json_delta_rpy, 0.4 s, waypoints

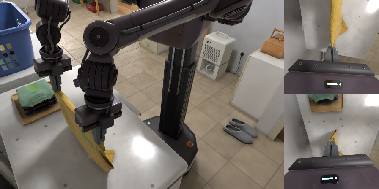R 558 -210 213, 16 -5 -99, -95 25 -17, 4. L 634 78 213, 16 -4 -99, -95 26 -16, 4. Base. Camera 837 362 665, -62 -42 -66, -56 83 0

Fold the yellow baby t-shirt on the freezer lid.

{"right": {"position": {"x": 22.4, "y": -6.3, "z": -22.7}, "rotation": {"roll": -0.6, "pitch": -3.0, "yaw": 0.0}, "grip": 0.00}, "left": {"position": {"x": 22.5, "y": -6.5, "z": -22.7}, "rotation": {"roll": -0.5, "pitch": -3.1, "yaw": 0.0}, "grip": 0.00}}
